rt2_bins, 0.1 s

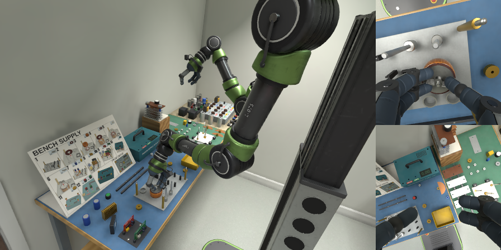R 532 -269 1244, 37 -4 -93, -27 -96 -6, 52, tips 0 -36 132, 12 34 133, -12 34 133. L 454 108 863, 0 0 -100, 29 96 0, 16, tips 0 17 145, 12 -15 146, -12 -16 146. Base. Camera 67 709 1556, 36 -81 -46, -89 -44 9

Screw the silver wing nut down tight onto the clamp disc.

0 128 128 128 128 128 128 148 128 128 128 128 128 128 128 128 128 128 129 128 128 128 101 227 128 128 128 128 128 128 128 128 128 128 128 128
